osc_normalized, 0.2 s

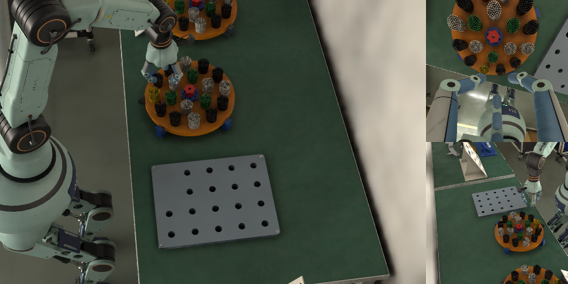R 355 182 213, 1 2 -100, -21 -98 -2, 46, tips 0 -31 147, 27 15 147, -27 16 147. Base. Camera 310 -954 1649, 9 52 -85, 99 -13 3

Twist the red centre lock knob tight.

[-0.015, -0.006, 0.004, 0.000, 0.000, 0.000, 0.35, 0.000, 0.000, 0.000, 0.000, 0.000, 0.000, 0.000, 0.000, 0.000, 0.000, 0.000, 0.000]
